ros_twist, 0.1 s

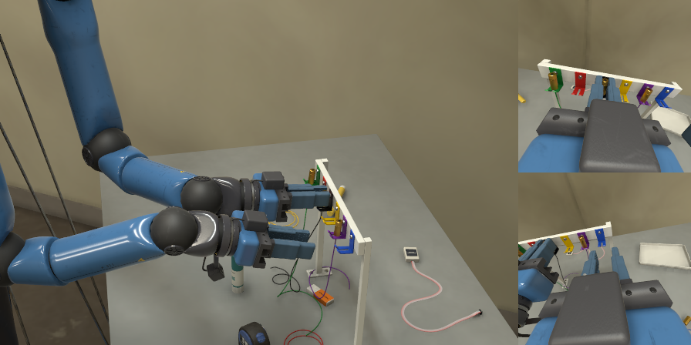R 610 -122 1130, 90 36 -26, 37 -93 0, 26. L 623 33 1129, 92 37 -10, 37 -93 0, 11. Base. Camera 721 -1187 1929, -15 84 -52, 98 18 0

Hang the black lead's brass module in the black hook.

right_twist: {linear: {x: 0.000, y: 0.000, z: 0.000}, angular: {x: 0.00, y: 0.00, z: 0.00}}
right_gripper: {position: 0.026}
left_twist: {linear: {x: 0.003, y: -0.003, z: -0.024}, angular: {x: 0.00, y: 0.00, z: 0.00}}
left_gripper: {position: 0.000}
cmd_vel: {linear: {x: 0.000, y: 0.000}, angular: {z: 0.00}}
